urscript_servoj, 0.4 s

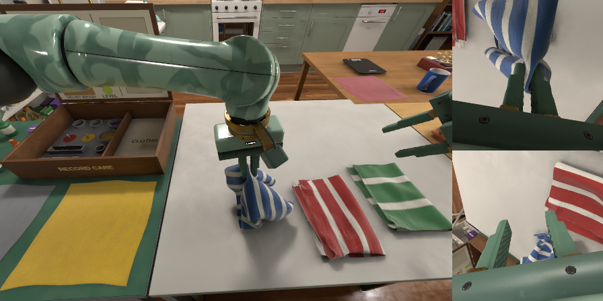R joints 126 90 -92 129 -108 82 77, 482 -334 974, 50 29 -82, -70 -41 -58, 43. L joints 123 9 -98 99 131 -91 123, 460 -48 906, 2 -11 -99, -12 99 -11, 10. Torso joints 182. Base. Head 0 46. Camera 220 0 1215, 70 0 -72, 0 -100 0
servoj([2.2007, 1.5650, -1.5972, 2.2527, -1.8936, 1.4384, 1.3485]) # right
rq_move(156) # right
servoj([2.1382, 0.1517, -1.7031, 1.7355, 2.2895, -1.5899, 2.1393]) # left
rq_move(233) # left
set_torso([0.182])
set_base([0.000, 0.000, 0.0000])
set_head([0.0002, 0.7998])

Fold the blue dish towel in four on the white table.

servoj([2.2004, 1.5641, -1.5973, 2.2525, -1.8946, 1.4390, 1.3492]) # right
servoj([2.0817, 0.2732, -1.7080, 1.8502, 2.1942, -1.5255, 2.1150]) # left
rq_move(242) # left
set_base([0.000, 0.000, 0.0002])
